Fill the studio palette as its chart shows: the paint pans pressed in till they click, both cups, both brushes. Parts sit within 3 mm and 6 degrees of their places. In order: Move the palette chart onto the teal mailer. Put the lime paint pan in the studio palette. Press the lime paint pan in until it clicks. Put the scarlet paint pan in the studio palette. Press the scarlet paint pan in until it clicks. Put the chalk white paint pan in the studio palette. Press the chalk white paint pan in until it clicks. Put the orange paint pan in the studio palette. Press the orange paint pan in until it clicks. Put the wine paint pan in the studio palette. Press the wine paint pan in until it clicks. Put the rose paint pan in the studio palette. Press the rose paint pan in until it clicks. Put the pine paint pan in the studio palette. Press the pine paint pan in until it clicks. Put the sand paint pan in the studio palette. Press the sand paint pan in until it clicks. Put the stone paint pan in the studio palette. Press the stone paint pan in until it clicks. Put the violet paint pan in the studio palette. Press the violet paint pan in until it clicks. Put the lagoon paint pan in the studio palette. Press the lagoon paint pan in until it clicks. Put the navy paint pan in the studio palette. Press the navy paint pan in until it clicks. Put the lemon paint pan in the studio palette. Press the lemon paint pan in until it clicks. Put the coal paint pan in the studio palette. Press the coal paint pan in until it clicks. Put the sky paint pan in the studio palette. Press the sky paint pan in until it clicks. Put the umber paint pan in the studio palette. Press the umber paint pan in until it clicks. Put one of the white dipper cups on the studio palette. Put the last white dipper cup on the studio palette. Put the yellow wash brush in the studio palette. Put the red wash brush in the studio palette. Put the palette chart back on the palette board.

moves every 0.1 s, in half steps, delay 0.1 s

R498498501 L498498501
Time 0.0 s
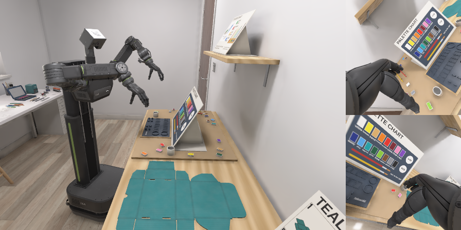C521 R455582504500600500596500471080t513490603i518589604m503590605r489590602l476588586e368540470 L468567607500600500404500529080t513510603i518411604m503410605r489410602l476412586e413507681

R499500504502500501500
R500500515510502501500
R501502533523508500500
R505504559543514501500e515496506
R508504587563522504500e520490510
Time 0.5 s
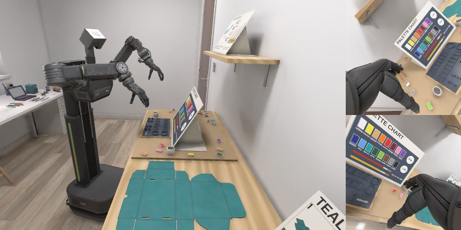C521 R455583506500600505595502470080t513490603i518589604m503590605r489590602l476588586e368540470 L468567607500600500404500529080t513510603i518411604m503410605r489410602l476412586e413507681

R511498613584532510500e527488514 L498500501
R516486635603542517500e535486518
R520470650623556527500e538488519
R528450659639570539500e544488522
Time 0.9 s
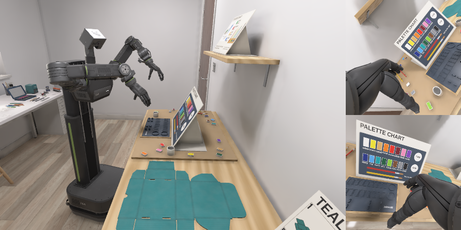C521 R457583523499591543590519460080t513490603i518589604m503590605r489590602l476588586e372538472 L468567607500600500404500529080t513510603i518411604m503411605r489410602l476412586e413507681

R539430657653584554500e547488525
R553414643665596571500e550490528
R569404620673606588500e553488533
R588406590679614606500e557490536
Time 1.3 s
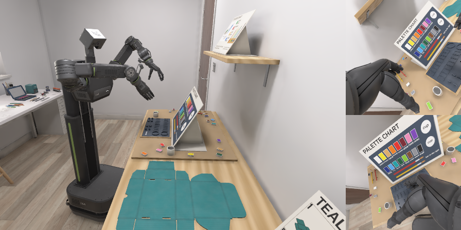C521 R463572549513536592561571464080t513490603i518589604m503590605r489590602l476588586e379536476 L468567607500600500404500529080t513510603i518411604m503410605r489410602l476412586e413507681

R605418557683620622500e558492538
R616444523686622633500e559494543
R617478496688624640500
R609516473688626641500
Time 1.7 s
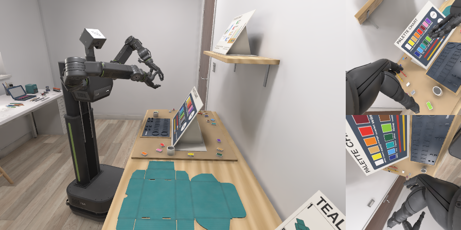C521 R480556560569474568502594534080t513490603i518589604m503590605r489590602l476588586e388534482 L468567607500600500404500529080t513510603i518411604m503410605r489410602l476412586e413507681

R591552460684628639500
R570582457678630633500e552500547
R542606459668632624500e549500548
R516618465654632614500e547500550
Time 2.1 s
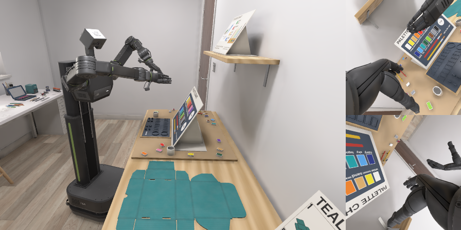C521 R497562553599514492505518598080t513490603i518589604m503590605r489590602l476588586e396533489 L468567607500600500404500529080t513510603i518411604m503410605r489410602l476412586e413507681

R490620475638632603500e543500549
R471616484619628590500e539500548
R456606492599622580500e536500545
R449592497581612569500e530502541
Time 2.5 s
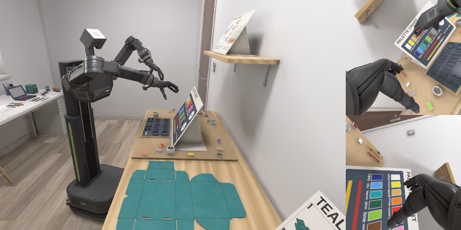C521 R497583548554580474573471562080t513490603i518589604m503590605r489590602l476588586e403533496 L468567607500600500404500529080t513510603i518411604m503410605r489410602l476412586e413507681

R448578502563600558500e526502536
R451562504547584548500e521502530
R457546505534566536500e518502526
R468530504522546525500
